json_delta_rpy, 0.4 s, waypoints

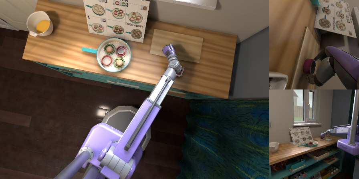R 819 14 42, 63 -21 -75, 32 95 1, 24, tips 15 15 122, 15 76 123, 7 32 76, -8 29 69, -16 30 60. Base. Camera 364 61 1105, 7 4 -100, 47 -88 0

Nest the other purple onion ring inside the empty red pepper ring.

{"arm": {"position": {"x": -17.6, "y": 36.2, "z": 48.0}, "rotation": {"roll": -0.1, "pitch": 0.1, "yaw": -1.9}, "grip": 0.10, "thumb": {"thumb_x": 0.8, "thumb_y": 10.5, "thumb_z": -1.8}, "index": {"index_x": 0.5, "index_y": -7.5, "index_z": -0.9}, "middle": {"middle_x": 0.0, "middle_y": -0.7, "middle_z": -4.1}, "ring": {"ring_x": 0.1, "ring_y": -0.5, "ring_z": -5.4}, "little": {"little_x": 0.0, "little_y": 0.0, "little_z": -1.7}}}
